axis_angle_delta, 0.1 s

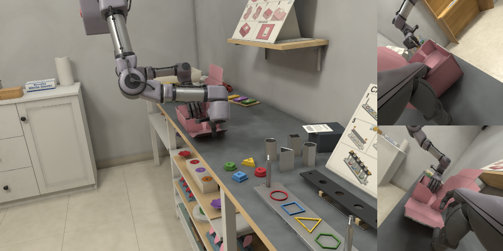R 374 -241 852, 8 44 -89, 16 88 45, 27, tips 16 18 108, 24 75 109, 5 43 74, -11 40 66, -27 38 59. L 354 113 816, 10 -2 -99, 4 100 -2, 96, tips 15 12 123, 25 -98 126, 5 -106 125, -16 -106 122, -39 -100 104. Base. Camera 49 -1466 1318, 17 93 -33, 98 -21 -8

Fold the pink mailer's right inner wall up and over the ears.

right position: -0.1 0.2 -0.1; rotation: 0.43 0.73 -0.54 0.1; gripper: 2.4; thumb: 0.1 0.3 0.0; index: 0.0 0.0 0.0; middle: 0.0 -0.1 0.0; ring: 0.0 -0.1 0.0; little: 0.0 -0.1 0.0
left position: -0.1 0.3 -0.6; rotation: 0.97 -0.22 0.12 1.7; gripper: 8.4; thumb: 0.0 0.0 0.0; index: -0.1 0.9 0.2; middle: 0.0 0.0 0.0; ring: 0.0 0.1 0.0; little: 0.0 -0.1 -0.1
base: 0.0 0.0 0.0
